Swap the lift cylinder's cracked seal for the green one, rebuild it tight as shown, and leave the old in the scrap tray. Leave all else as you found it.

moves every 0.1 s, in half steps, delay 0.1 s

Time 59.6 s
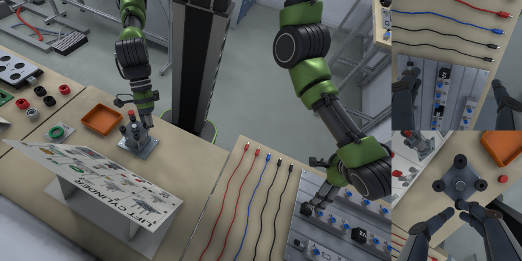C555 R473646357500600500460500592007t500487646i512511646m488511646e451590459 L609646308500600500535500594126t500575645i512426647m488426647e573570371

R500518504500414500500
R500518504500378500500
R500514504500362500500
R500512502500354498500
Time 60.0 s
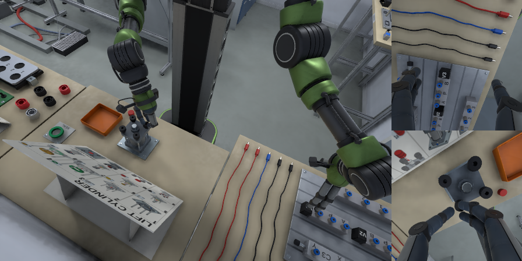C555 R473647358499600500429499570006t500487646i512511645m488511646e451590456 L609646309500600500535500594126t500575645i512426647m488426647e573570371

R500512500500350496500i500501503
R498510498500348496500m500501501
R500510496502350496500i500502504
R502498494502418496500i500504504
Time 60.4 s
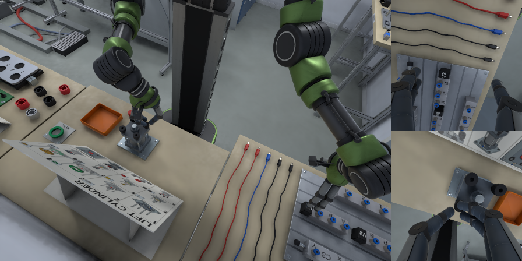C555 R473647360498600499400498491006t500487646i512508644m488512647e451588444 L609646309500600500535500594126t500575645i512426647m488426647e574570371

R504482492502514498500i500507505
R504478492500596498500i500510505m500497500
R502480498500636500500i500509503m500494498
R500490506500648498500i500501500m500496499
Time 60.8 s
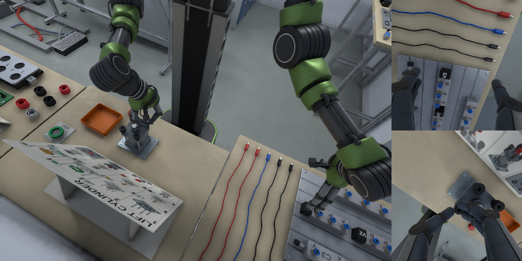C555 R473646357499600500403499477008t500487646i512511648m488514648e451588440 L609646308500600501535500594126t500575645i512426647m488426647e574570371

R498494506498650498500i500498498m500499499
R498500504498646500500
R498506500496640500500
R500514498496596500500
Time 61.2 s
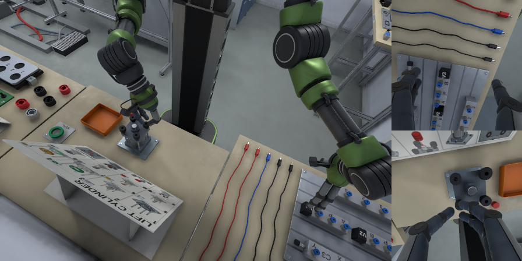C555 R473644358499600502420498560007t500487646i512512647m488511647e451590454 L609646309500600500535500594126t500575645i512426647m488426647e573571371

R502520498496512498500
R502522502498434500500
R500516506498384500500
R498514506498360498500
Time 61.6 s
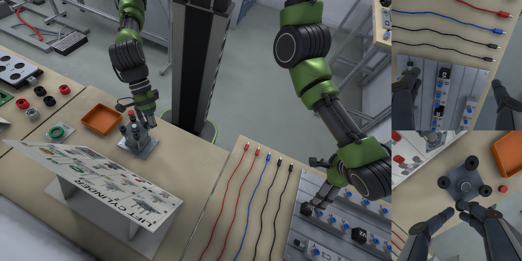C555 R473647358499600501436499577007t500487646i512511646m488511646e451590456 L609646308500600500535500594126t500575645i512426647m488426647e574570371

R498514502500352498500m500502501
R498512500500348496500m500503502
R500512498502348498500m500504503
R500508502502370496500i500503503m500506503
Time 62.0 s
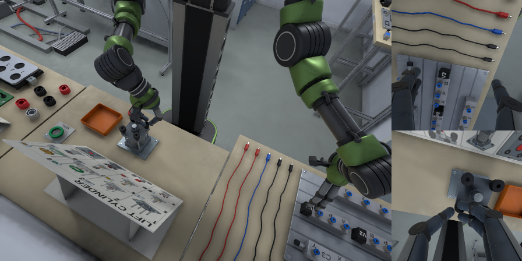C555 R473647359498600499400498504004t500487646i512510645m488508645e451589445 L609646309500600500535500594126t500575645i512426647m488426647e574570371

R502492500502456496500
R502480498500550498500i500505504m500509504
R500480500500616500500m500508504
R498484504500642498500i500500499m500502501
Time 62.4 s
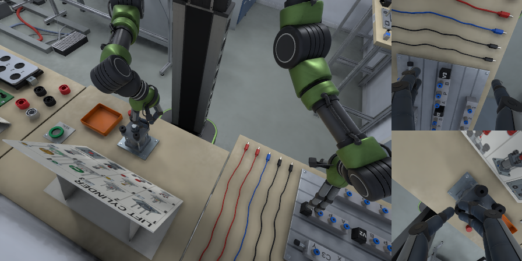C555 R473646358499600500406499467007t500487646i512512647m488512647e451587439 L609646308500600500535500594126t500575645i512426647m488426647e574570371

R498492506500648498500m500498499
R498496504498648498500m500497498
R498502500498642500500
R500508498496630500500
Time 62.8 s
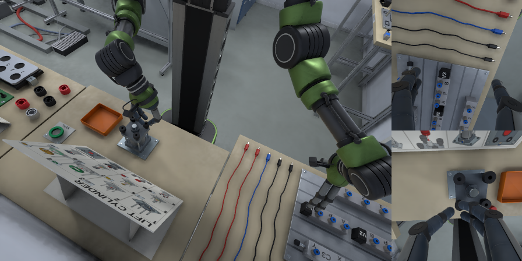C555 R473644358499600502413498549008t500487646i512512647m488513647e451590452 L609646309500600500535500594126t500575645i512426647m488426647e573571371

R500516498496562500500m500499500
R500522500496478500500
R500520504498408500500
R500514504498370500500i500500501
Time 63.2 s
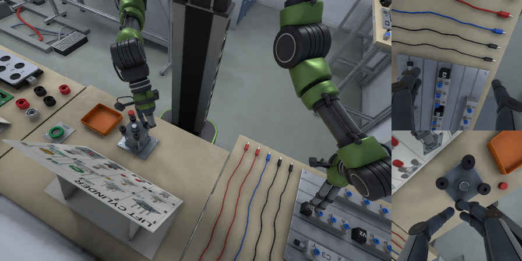C555 R473647357500600501443499582007t500487646i512512646m488512647e451590457 L609646308500600500535500594126t500575645i512426647m488426647e574570371

R500512502498354498500
R500512500500348498500
R500510498500348496500
R500510498502348496500i500503504
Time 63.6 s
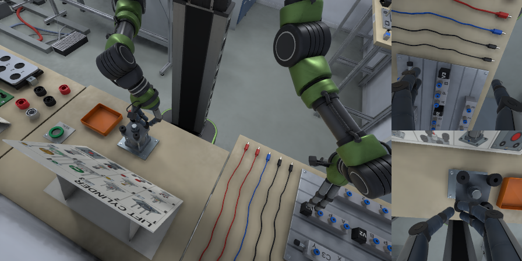C555 R473647359498600500402498517006t500487646i512510644m488512647e451589448 L609646309500600500535500594126t500575645i512426647m488426647e574570371

R502500496502400496500
R504484494502494496500i500507505
R504476492500580498500i500509506m500497499
R504480496498628500500i500510505m500494498
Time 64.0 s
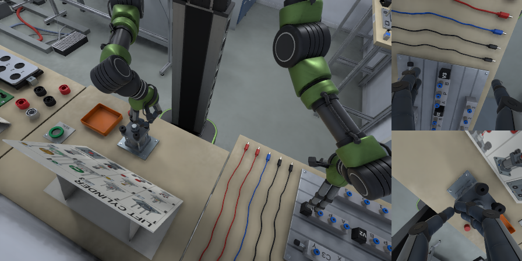C555 R473647359499600500408499460006t500487646i512507645m488515648e451587438 L609646308500600500535500594126t500575645i512426647m488426647e573570371

R502486502498646500500i500502500m500495498
R500494506498650498500i500498498m500499500
R496498504498646498500i500497497m500501500
R496506500496640498500
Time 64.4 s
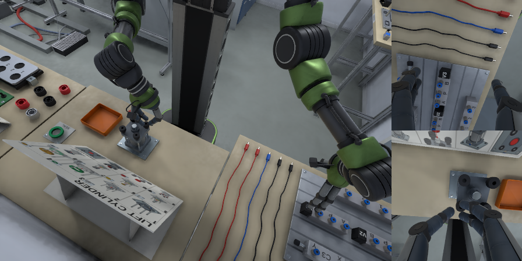C555 R473644358499600501407498538007t500487646i512513648m488510646e451590450 L609646308500600500535500594126t500575645i512426647m488426647e574571371

R498512498496608500500
R502518498496528500500
R502522502498448500500
R500518504498390500500
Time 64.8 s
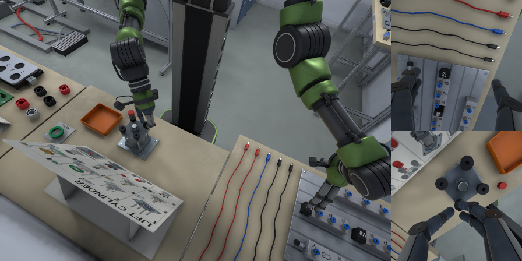C555 R473646357500600501447499585007t500487646i512512646m488511646e451590458 L609646308500600500535500594126t500575645i512426647m488426647e574570371

R500514506498364500500
R500512502498352498500
R498512500500348496500i500501502m500503502
R498512498502346496500m500504503
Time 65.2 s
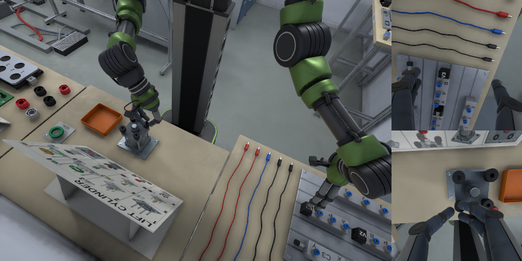C555 R473647359498600500405498531005t500487646i512511645m488509645e451589450 L609646309500600500535500594126t500575645i512426647m488426647e574570371

R500508500502358496500i500502503m500505503
R502496500502436498500m500507504
R502480500502532498500i500505504m500509504
R500478500500606498500i500502502m500509505
